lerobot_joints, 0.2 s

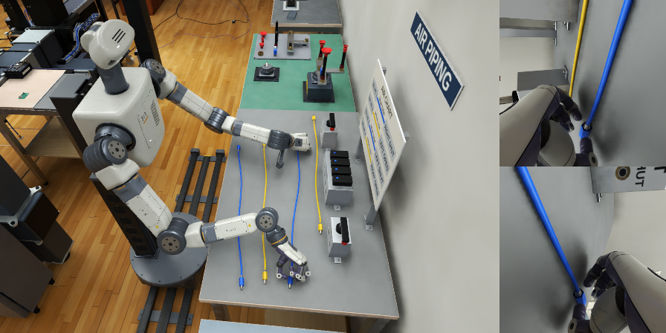R joints 31 19 -14 78 -21 -76 -4, 652 -423 856, -9 -70 -71, 100 -7 -6, 15, tips 17 26 106, 17 68 108, 6 44 74, -10 40 66, -21 39 60. L joints 42 7 -37 69 -23 -86 12, 679 220 856, -4 71 -70, -100 0 5, 15, tips 17 -26 106, 17 -68 107, 7 -43 74, -10 -40 66, -21 -39 59. Torso joints 709. Base. Camera 599 -877 1895, -9 68 -73, 99 10 -4
{"right_j1.pos": 31.4, "right_j2.pos": 19.0, "right_j3.pos": -13.8, "right_j4.pos": 78.3, "right_j5.pos": -20.7, "right_j6.pos": -75.7, "right_j7.pos": -4.0, "right_grip.pos": 15, "right_thumb_x.pos": 17.3, "right_thumb_y.pos": 26.0, "right_thumb_z.pos": 106.3, "right_index_x.pos": 17.2, "right_index_y.pos": 67.7, "right_index_z.pos": 107.5, "right_middle_x.pos": 6.5, "right_middle_y.pos": 43.9, "right_middle_z.pos": 73.9, "right_ring_x.pos": -9.6, "right_ring_y.pos": 40.3, "right_ring_z.pos": 65.8, "right_little_x.pos": -21.0, "right_little_y.pos": 38.7, "right_little_z.pos": 59.8, "left_j1.pos": 41.9, "left_j2.pos": 6.5, "left_j3.pos": -37.0, "left_j4.pos": 69.2, "left_j5.pos": -23.3, "left_j6.pos": -86.1, "left_j7.pos": 11.8, "left_grip.pos": 15, "left_thumb_x.pos": 17.2, "left_thumb_y.pos": -25.7, "left_thumb_z.pos": 106.5, "left_index_x.pos": 17.2, "left_index_y.pos": -67.6, "left_index_z.pos": 107.3, "left_middle_x.pos": 6.6, "left_middle_y.pos": -43.1, "left_middle_z.pos": 74.2, "left_ring_x.pos": -10.1, "left_ring_y.pos": -40.4, "left_ring_z.pos": 66.5, "left_little_x.pos": -21.3, "left_little_y.pos": -39.2, "left_little_z.pos": 59.4, "t1.pos": 708.6, "forward.pos": 0.0, "left.pos": 0.0, "turn_left.pos": 0.0}

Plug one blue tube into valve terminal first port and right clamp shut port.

{"right_j1.pos": 31.1, "right_j2.pos": 18.7, "right_j3.pos": -13.9, "right_j4.pos": 77.3, "right_j5.pos": -21.1, "right_j6.pos": -74.7, "right_j7.pos": -3.2, "right_grip.pos": 15, "right_thumb_x.pos": 17.2, "right_thumb_y.pos": 26.0, "right_thumb_z.pos": 106.3, "right_index_x.pos": 16.9, "right_index_y.pos": 67.5, "right_index_z.pos": 107.5, "right_middle_x.pos": 6.5, "right_middle_y.pos": 43.6, "right_middle_z.pos": 73.7, "right_ring_x.pos": -9.7, "right_ring_y.pos": 40.2, "right_ring_z.pos": 65.7, "right_little_x.pos": -20.7, "right_little_y.pos": 38.7, "right_little_z.pos": 59.8, "left_j1.pos": 41.6, "left_j2.pos": 6.3, "left_j3.pos": -37.2, "left_j4.pos": 68.2, "left_j5.pos": -23.6, "left_j6.pos": -85.0, "left_j7.pos": 12.6, "left_grip.pos": 16, "left_thumb_x.pos": 17.1, "left_thumb_y.pos": -25.6, "left_thumb_z.pos": 106.4, "left_index_x.pos": 17.2, "left_index_y.pos": -67.5, "left_index_z.pos": 107.2, "left_middle_x.pos": 6.6, "left_middle_y.pos": -43.1, "left_middle_z.pos": 74.3, "left_ring_x.pos": -10.2, "left_ring_y.pos": -40.6, "left_ring_z.pos": 65.6, "left_little_x.pos": -20.9, "left_little_y.pos": -39.1, "left_little_z.pos": 59.4, "t1.pos": 708.6, "forward.pos": 0.0, "left.pos": -0.1, "turn_left.pos": 0.0}
